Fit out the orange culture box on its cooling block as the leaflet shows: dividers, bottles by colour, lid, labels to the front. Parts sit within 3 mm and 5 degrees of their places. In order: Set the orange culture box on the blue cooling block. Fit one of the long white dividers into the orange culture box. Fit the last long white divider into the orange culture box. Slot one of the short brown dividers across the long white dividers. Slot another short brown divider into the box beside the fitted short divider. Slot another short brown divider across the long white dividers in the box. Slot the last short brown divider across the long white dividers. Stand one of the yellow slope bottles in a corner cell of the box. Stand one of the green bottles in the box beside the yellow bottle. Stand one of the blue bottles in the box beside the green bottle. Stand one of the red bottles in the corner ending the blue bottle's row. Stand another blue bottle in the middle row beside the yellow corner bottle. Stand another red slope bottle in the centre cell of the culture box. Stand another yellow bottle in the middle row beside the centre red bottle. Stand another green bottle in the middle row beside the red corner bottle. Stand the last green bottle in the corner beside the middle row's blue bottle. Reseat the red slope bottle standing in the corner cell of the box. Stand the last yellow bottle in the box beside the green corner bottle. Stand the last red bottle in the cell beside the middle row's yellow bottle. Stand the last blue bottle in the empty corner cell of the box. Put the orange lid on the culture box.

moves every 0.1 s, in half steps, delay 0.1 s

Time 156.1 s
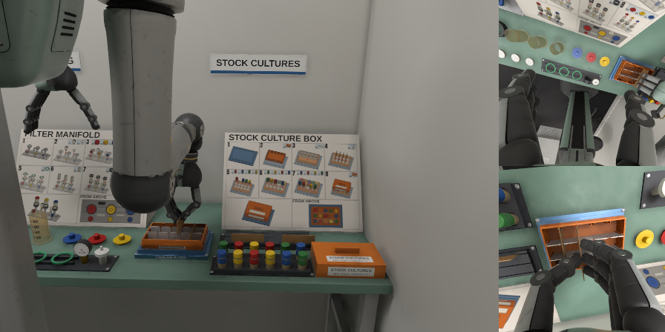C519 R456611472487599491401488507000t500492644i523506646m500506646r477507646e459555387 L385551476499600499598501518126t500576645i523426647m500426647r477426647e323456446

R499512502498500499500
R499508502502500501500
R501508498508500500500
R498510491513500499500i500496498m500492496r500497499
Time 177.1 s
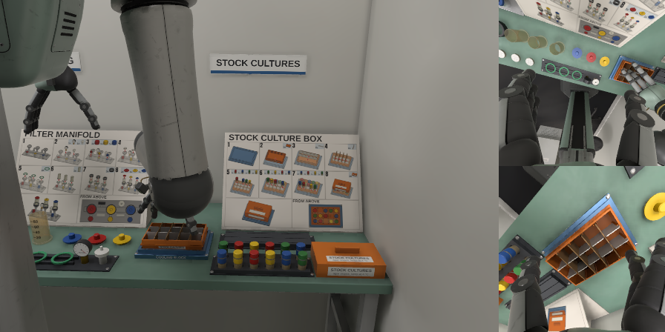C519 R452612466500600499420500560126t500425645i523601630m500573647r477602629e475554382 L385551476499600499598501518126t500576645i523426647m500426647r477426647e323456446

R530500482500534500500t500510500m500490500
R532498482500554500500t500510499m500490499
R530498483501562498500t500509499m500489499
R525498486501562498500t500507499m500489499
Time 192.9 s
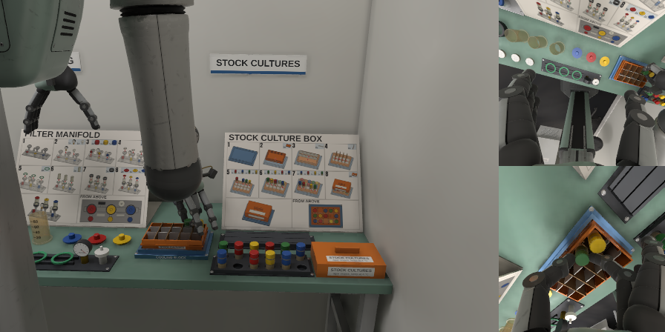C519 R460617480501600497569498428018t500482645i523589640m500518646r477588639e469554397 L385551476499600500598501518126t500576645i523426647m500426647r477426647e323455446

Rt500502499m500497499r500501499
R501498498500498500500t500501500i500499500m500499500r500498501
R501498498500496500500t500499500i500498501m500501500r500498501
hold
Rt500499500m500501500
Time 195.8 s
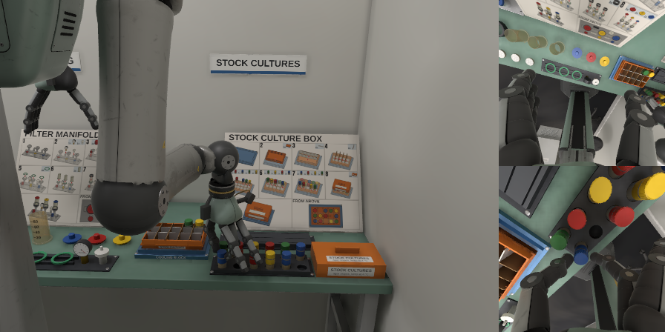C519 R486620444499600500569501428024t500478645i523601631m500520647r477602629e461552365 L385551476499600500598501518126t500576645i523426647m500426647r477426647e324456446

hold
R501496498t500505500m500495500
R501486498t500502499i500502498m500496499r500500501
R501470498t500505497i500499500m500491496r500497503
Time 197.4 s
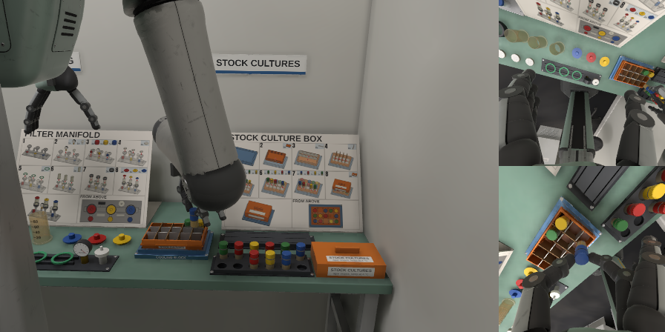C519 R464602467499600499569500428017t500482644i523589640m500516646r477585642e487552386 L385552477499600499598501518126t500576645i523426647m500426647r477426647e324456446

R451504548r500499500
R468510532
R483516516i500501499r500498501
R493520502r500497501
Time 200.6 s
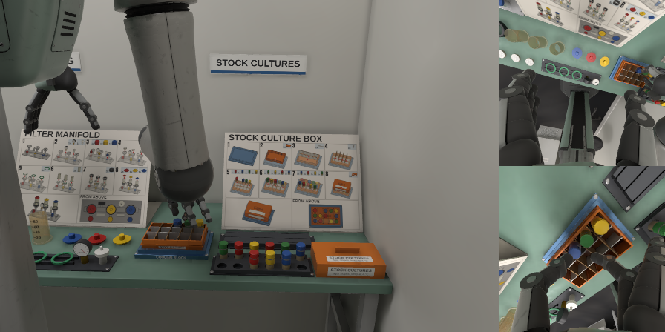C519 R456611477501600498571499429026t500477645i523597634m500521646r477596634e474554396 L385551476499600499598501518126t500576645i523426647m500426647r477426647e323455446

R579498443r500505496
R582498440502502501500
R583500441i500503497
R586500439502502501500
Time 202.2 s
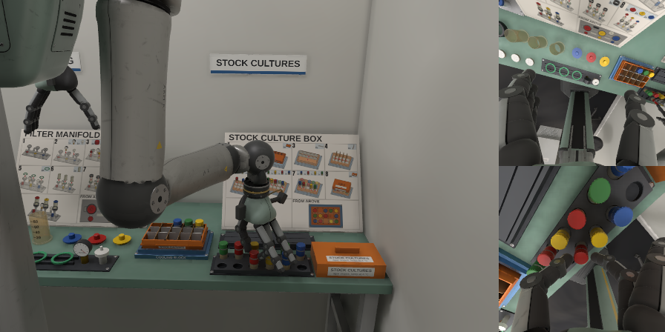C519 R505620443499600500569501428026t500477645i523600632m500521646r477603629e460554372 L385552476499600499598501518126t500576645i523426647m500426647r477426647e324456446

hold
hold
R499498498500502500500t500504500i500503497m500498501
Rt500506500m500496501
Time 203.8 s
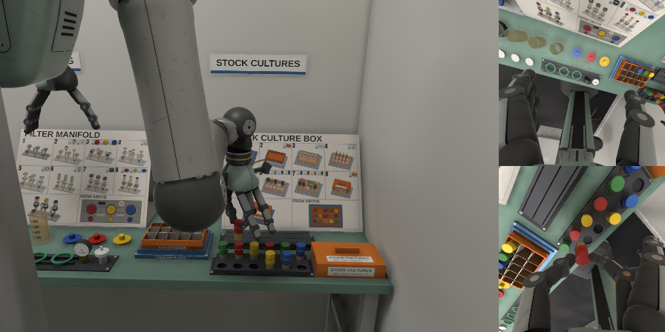C519 R493602450499600500568500426017t500482645i523590639m500517647r477591639e481551366 L385551476499600499598501518126t500576645i523426647m500426647r477426647e324456446

R405498548502498501500t500505498m500492497r500501499
R405498548t500506498i500497501m500491497r500499501
R405498550t500507497i500495503m500489496r500494503
R405498550t500508498i500493504m500488496r500495503
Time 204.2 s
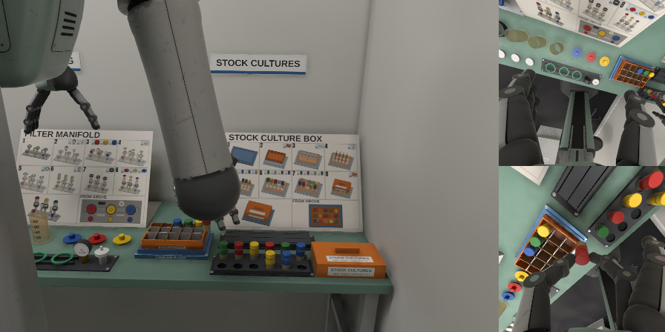C519 R472602461500600500568500427018t500482645i523588640m500518647r477591638e486552375 L385551476499600499598501518126t500576645i523426647m500426647r477426647e324456446

R403498549t500509497i500493504m500487495r500497502
R405498550i500494503m500485495r500495502
R405496550499498502500t500509497r500495502
R413498544i500497501r500497502
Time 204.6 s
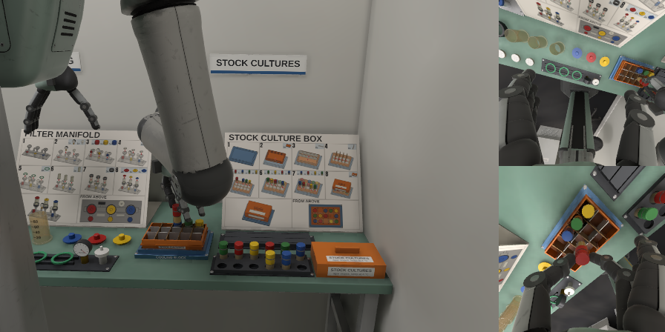C519 R451602473500600500569500427017t500482645i523581644m500517647r477584642e483553391 L385551476499600499598501518126t500576645i523426647m500426647r477426647e324456446

R430502534r500495502
R452508524t500508497i500498501m500488495
R474516509502500501500t500507498m500489496r500498501
R492522500t500504499i500502499m500493498
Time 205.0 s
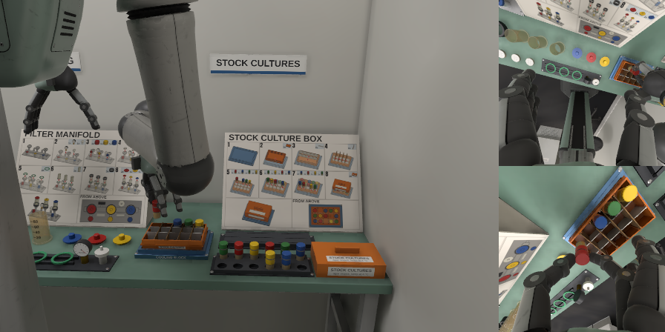C519 R438604480499600500569500428017t500482645i523578645m500517647r477578645e474553401 L385551476499600499598501518126t500576645i523426647m500426647r477426647e324455446

R501516498i500506497r500505498
R501504498i500507496r500505497
Ri500507497r500506497
hold
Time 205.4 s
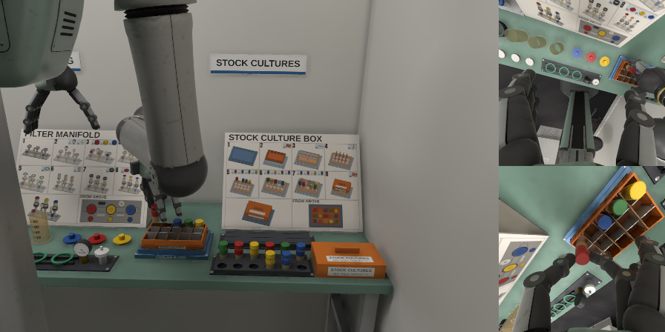C519 R437607480499600500569501428018t500482645i523583642m500518647r477583643e471554401 L385551476499600500598501518126t500576645i523426647m500426647r477426647e323455446

R501500498i500504498r500504498
R499512498497500497500i500503498m500493498r500503498
R498528499493500494500i500503498r500503498
R498538499
R500540500
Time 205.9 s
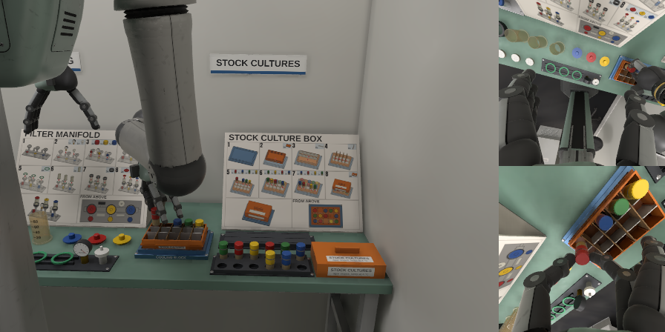C519 R437610480501600498569497428018t500482645i523588640m500518647r477588640e470553402 L385551476499600500598501518126t500576645i523426647m500426647r477426647e323455446

R501532498
R499518496
R499508496
Rt500504499i500501499r500501499
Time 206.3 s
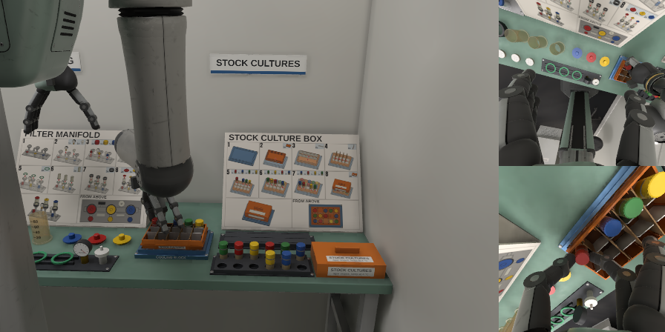C519 R437617480502600497569497428018t500482645i523589639m500518647r477590639e465554400 L385551476499600499598501518126t500576645i523426647m500426647r477426647e323455446

Ri500502499m500494498r500502499
hold
Rt500503499m500496499
R501500498500498500500t500501500i500499500m500498500r500499501
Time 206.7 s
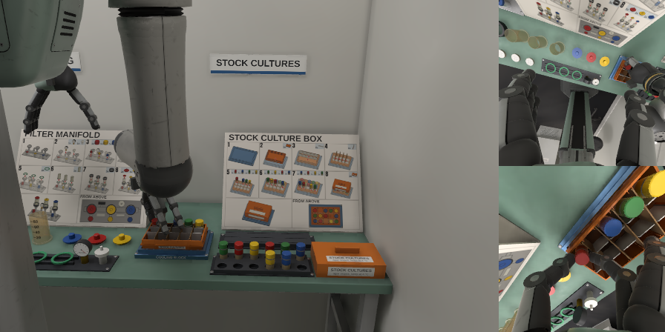C519 R437617480502600497569497428018t500482645i523591638m500518647r477592638e465554400 L385551476499600500598501518126t500576645i523426647m500426647r477426647e323456446

R501500498500496500500t500499500i500498501m500500501r500498501
Rm500501500r500499500
Rt500499500r500500499
Rt500499500m500502500r500500499
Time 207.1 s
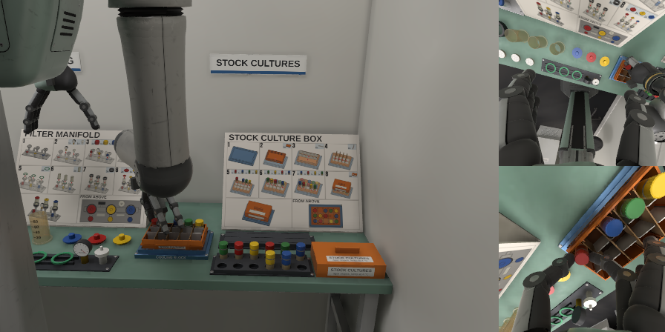C519 R437617480502600497570497429020t500480646i523590639m500518647r477590639e465554400 L385551476499600499598501518126t500576645i523426647m500426647r477426647e323456446

R501498498t500497499m500504500
R501484498t500496499m500505500
R505470497m500505500
R517466492t500499500i500506496m500501500r500505497
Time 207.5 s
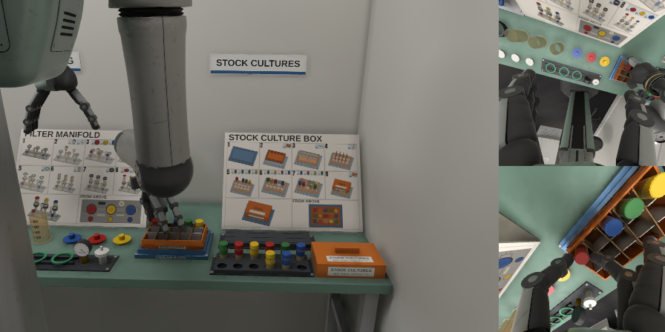C519 R437616480502600497570497429025t500478645i523590639m500521647r477590638e466554401 L385551476499600499598501518126t500576645i523426647m500426647r477426647e323456446

R532472484i500509493m500499500r500509494
R558484471t500501500i500510492m500498500r500510493
R581494463i500508494r500508494
R593498458i500505496r500505496
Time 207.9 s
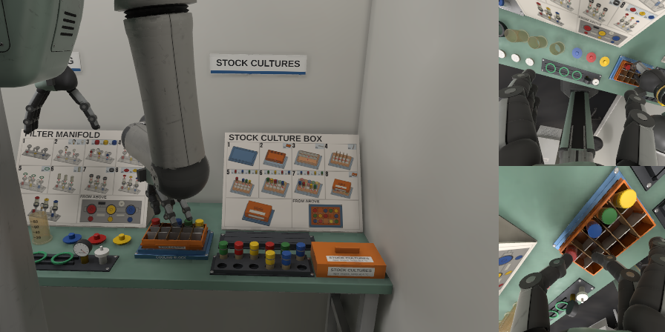C519 R444611477502600498570497429027t500477645i523597634m500522647r477597634e473554397 L385551476499600499598501518126t500576645i523426647m500426647r477426647e323455446

R598498455502502501500i500503498
R601500454r500502498
R600500456502500501500i500502498
R600500456i500501499
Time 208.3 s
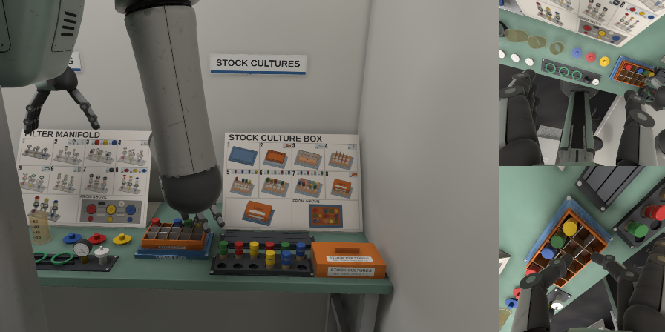C519 R466611468501600498570498428026t500477645i523601630m500521647r477602630e479554384 L385551476499600499598501518126t500576645i523426647m500426647r477426647e323455446

R598498455500500500500i500501499
R598498455500502500500i500502498
R600500456502502501500
R597500457
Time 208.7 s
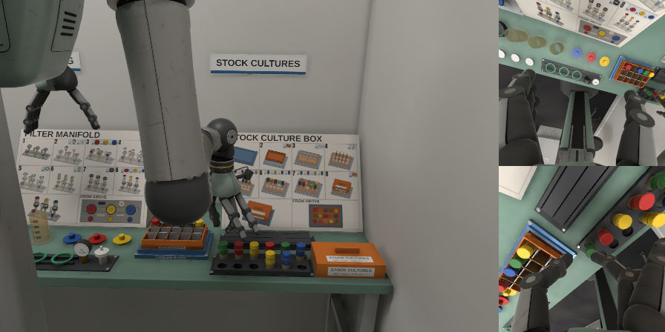C519 R488611458500600499570499428026t500477645i523601631m500521647r477603629e475554374 L385551476499600499598501518126t500576645i523426647m500426647r477426647e323456446

R598498455
R600498456500500500500
R597500457
R581502463
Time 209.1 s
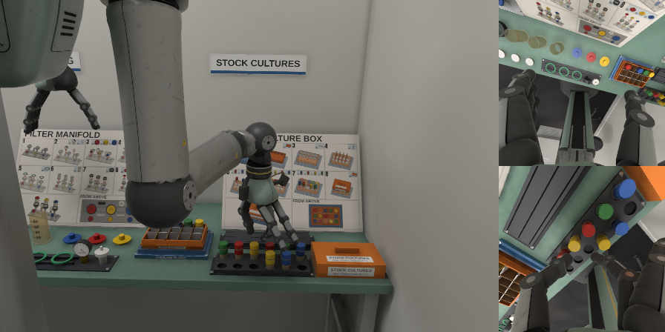C519 R510611449499600500569501428026t500477645i523601630m500521647r477603629e469554373 L385551476499600499598501518126t500576645i523426647m500426647r477426647e324456446

R566506471501502498500
R538520482
R515534490
R503536497
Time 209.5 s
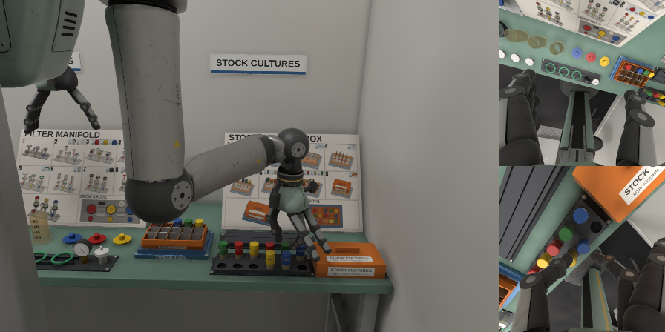C519 R524614443498600500569501427026t500477645i523601630m500521647r477603629e467555379 L385551476499600499598501518126t500576645i523426647m500426647r477426647e324456446

R501526498
R499514498
hold
hold
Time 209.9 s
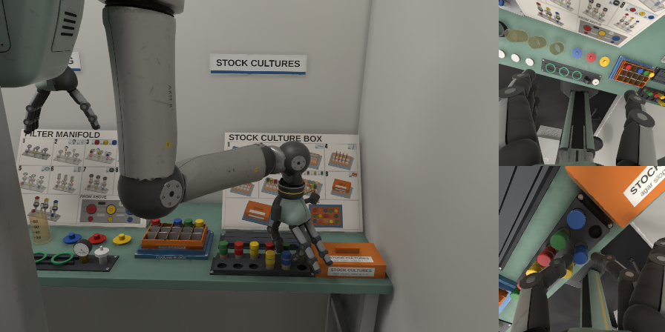C519 R525620443499600500569501427026t500477645i523601630m500521647r477603629e464555382 L385551476499600499598501518126t500576645i523426647m500426647r477426647e324456446

hold
R499498498500502500500t500504500i500501499m500496500
Rt500505500m500495500
R498498499500502500500t500505500m500495500
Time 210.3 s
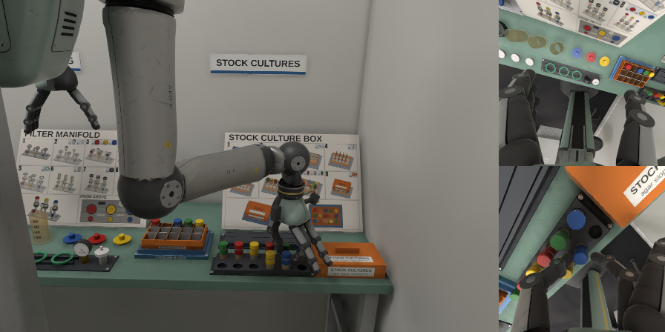C519 R525620443499600500568501427025t500478645i523601631m500520647r477603629e464555382 L385551476499600499598501518126t500576645i523426647m500426647r477426647e324456446

R498496499t500505500i500502498m500495500
R499484498t500502499m500495498r500499501
R499468498t500505498i500499500m500490496r500496503
R501442498t500508497i500496503m500486494r500494505
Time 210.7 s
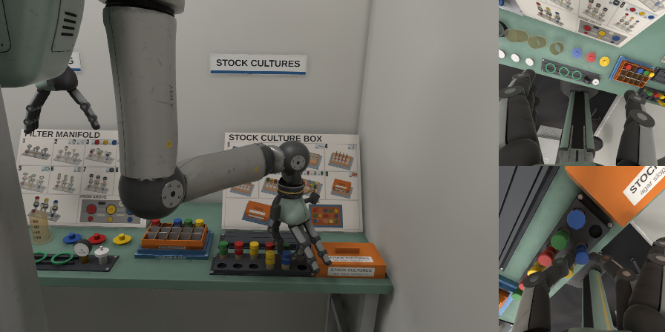C519 R525619443499600500568501426019t500481645i523600631m500518647r477603629e464555381 L385551476499600499598501518126t500576645i523426647m500426647r477426647e324456446

R498424499t500509497i500494505r500494505
R489430503t500510496i500495504r500494505
R474450509i500496503r500494505
R452474522t500509497r500493505
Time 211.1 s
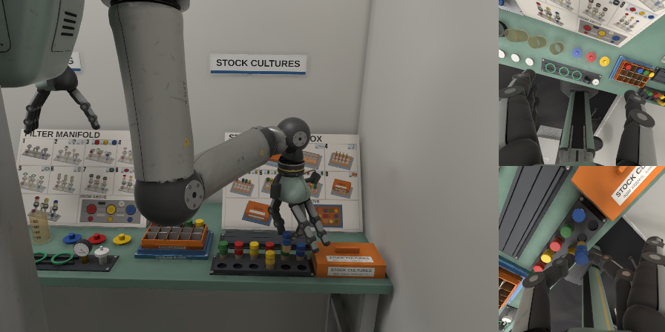C519 R524605443499600500568501426017t500481645i523593637m500516646r477596634e473554374 L385551476499600499598501518126t500576645i523426647m500426647r477426647e324456446

R428488534i500497502r500493504
R413496542m500487495r500493504
R406498544502498501500r500493504
R404498545i500499500r500493504
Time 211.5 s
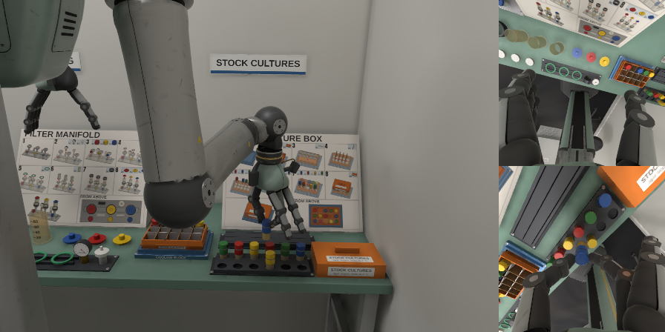C519 R510602450499600500568500426017t500482645i523589640m500517646r477588640e477553371 L385551476499600499598501518126t500576645i523426647m500426647r477426647e324456446

R404498545i500499501r500493504
R406498546i500498501r500493503
R404498545i500496502
R406498546499498502500i500498501
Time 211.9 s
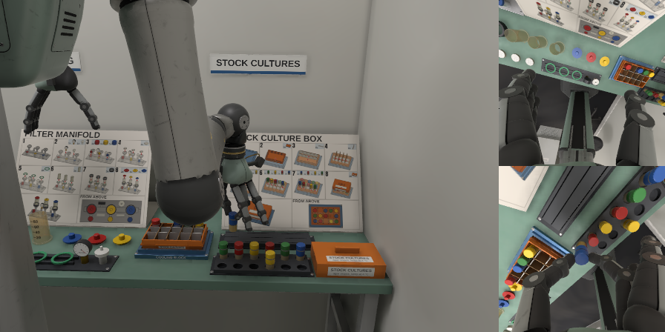C519 R489602461500600500568501427017t500481645i523588640m500516646r477580644e481553375 L385551476499600499598501518126t500576645i523426647m500426647r477426647e324456446

R411500543i500497501
R428502534i500497502
R452508522502500501500
R474516509i500496502
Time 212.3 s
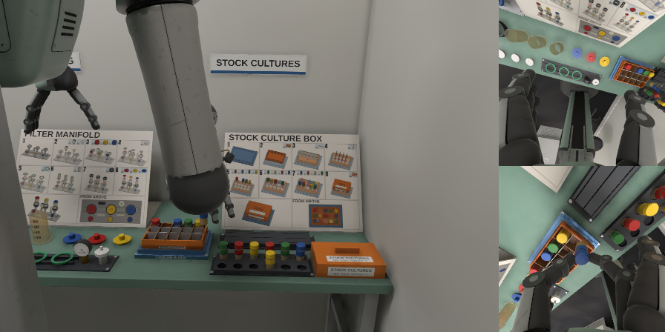C519 R471602470499600500569500428017t500481645i523584642m500516646r477577645e481554384 L385552477499600499598501518126t500576645i523426647m500426647r477426647e324456446

R491522502i500499500
R499516498
Ri500499500
hold
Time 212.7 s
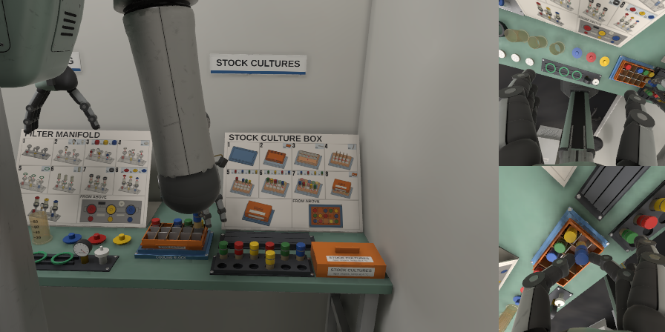C519 R467606471499600500569501428017t500481645i523581644m500516646r477577645e478554385 L385551476499600500598501518126t500576645i523426647m500426647r477426647e323455446

Ri500497501
R499500498t500508497i500497501m500488496
R499512498499500498500t500506498m500490497
R499528498497500497500i500501500m500492498r500502500
R501538498t500505499i500503499m500493498r500504499
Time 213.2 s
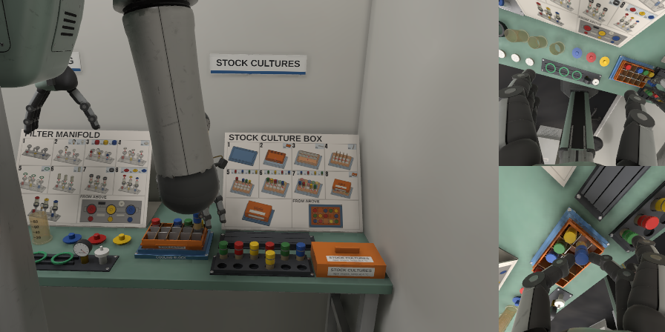C519 R467608471500600500569500428017t500481645i523578645m500517646r477577645e477554385 L385551476499600499598501518126t500576645i523426647m500426647r477426647e323456446

R499542498t500504499i500505498m500493498r500506498
R499534498i500506497m500494498r500506497
R499520498i500507496r500506496
R499506498501500498500t500503499i500506496r500505496
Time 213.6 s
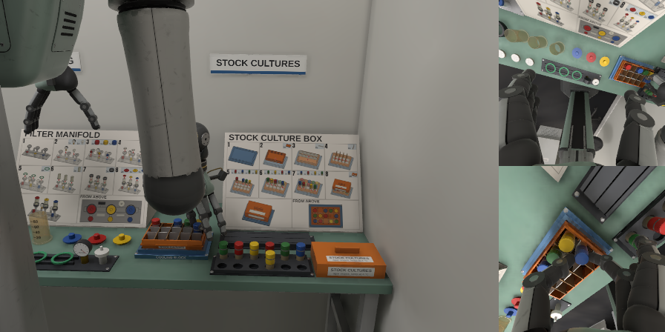C519 R467616471500600499569499428018t500481645i523582643m500517647r477583643e471555385 L385551476499600499598501518126t500576645i523426647m500426647r477426647e323456446

Ri500505497m500495499r500505497
Ri500504497r500504497
Ri500504498r500504498
Rt500502499i500502499m500496499r500502499
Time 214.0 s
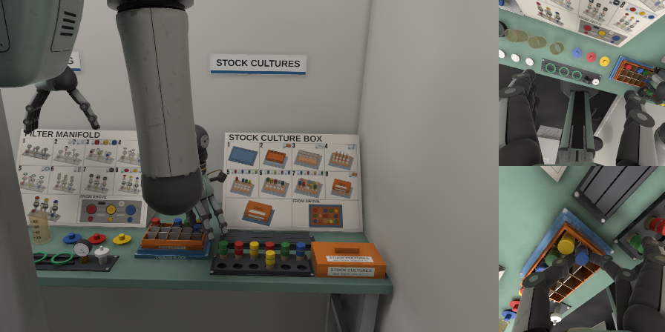C519 R467617471501600499569499428018t500481645i523589639m500517647r477589639e471555385 L385551476499600500598501518126t500576645i523426647m500426647r477426647e323456446

R501500498500498500500t500501500i500499501m500499500r500500501
R501500498500496500500t500499500m500501500r500498501
hold
Rt500499500m500501500
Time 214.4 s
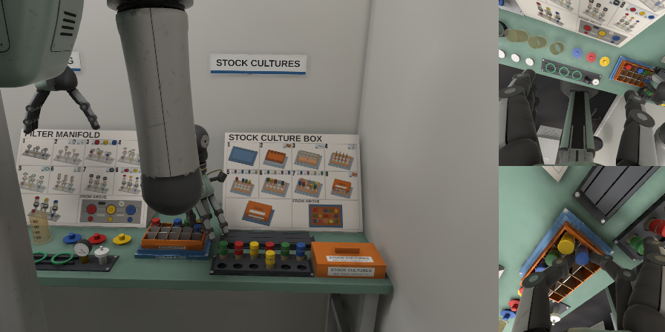C519 R467617471501600499570499429020t500481645i523589639m500519647r477590639e471555385 L385551476499600499598501518126t500576645i523426647m500426647r477426647e323456446

Rt500498500m500501500
R499498498t500497500i500499500m500502499
R499486498t500496500
R503470497m500502500
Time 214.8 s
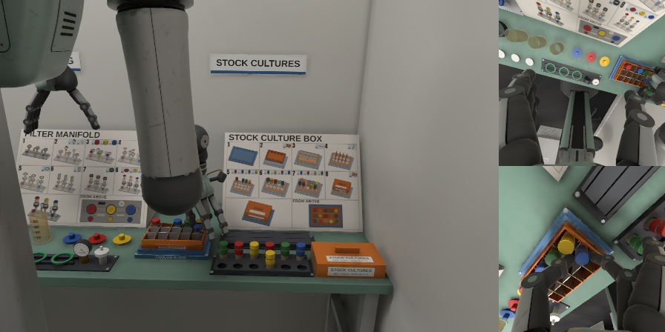C519 R467617471501600499570498429023t500479645i523588640m500520647r477589639e471555385 L385551476499600499598501518126t500576645i523426647m500426647r477426647e323456446

R519466491t500499500i500507496m500501500r500506496
R540474484i500511493r500509494
R566486473i500511492r500509493
R590494463501502502500i500507494m500499500r500508494
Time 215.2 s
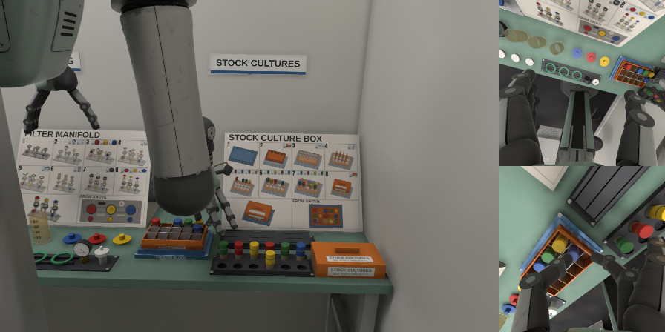C519 R474611469501600499570499429026t500477645i523596635m500521647r477595635e476554384 L385551476499600499598501518126t500576645i523426647m500426647r477426647e323456446

R601498458i500505496r500506495
R604498457
R604498457502500501500i500502498
R603498459502502501500r500501499
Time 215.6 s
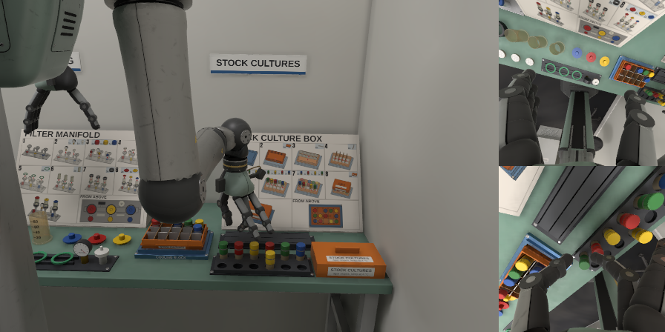C519 R496611460499600500570500428025t500477645i523602630m500520647r477602630e473554378 L385551476499600500598501518126t500576645i523426647m500426647r477426647e323456446

R591502464
R573508471
R545522482
R519534491
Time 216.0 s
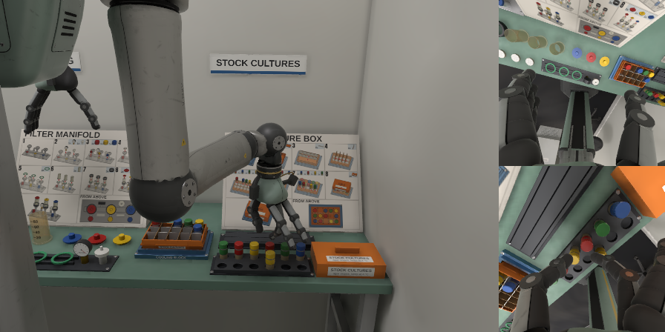C519 R514613454498600500569501428025t500477645i523602629m500520647r477602629e469555379 L385551476499600499598501518126t500576645i523426647m500426647r477426647e323456446

R504536495
R499528498
R499516498
hold
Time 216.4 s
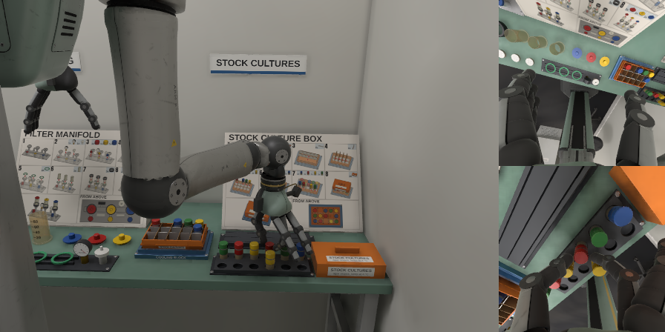C519 R515620453499600500569501427025t500477645i523602629m500520647r477602629e465555382 L385551476499600499598501518126t500576645i523426647m500426647r477426647e324456446

hold
R499498498500502500500t500502500m500498500
Rt500505500m500495500
R498498499500502500500
R498496499t500505500m500495500
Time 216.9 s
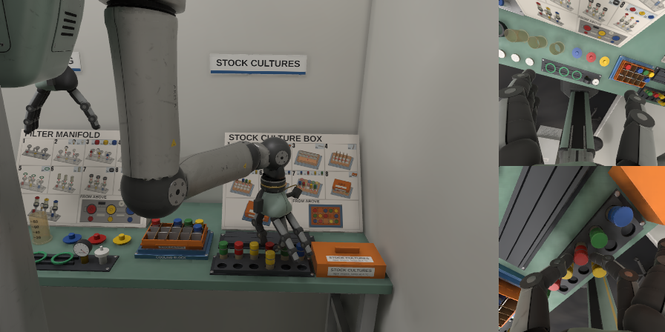C519 R515620453499600500568501427022t500479645i523602629m500519647r477602629e465555383 L385551476499600499598501518126t500576645i523426647m500426647r477426647e324456446

R499484498t500501500m500497499
R499468498t500504498i500497502m500492496r500497503
R501442498t500507497i500495504m500487495r500495505
R496424499t500508497i500494505m500487495r500494505
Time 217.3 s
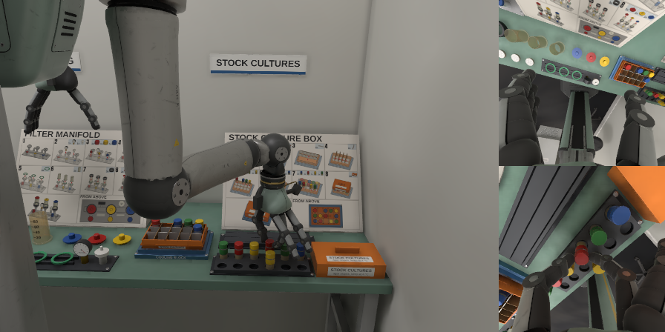C519 R515617453499600500568501427019t500480645i523602630m500517647r477602629e467555381 L385551476499600499598501518126t500576645i523426647m500426647r477426647e324456446

R487430502t500509497i500494505r500494505e535496479
R473450507i500494505r500494505e521496485
R446474514i500493505r500493505e513498489
R421490523i500493504e511498491
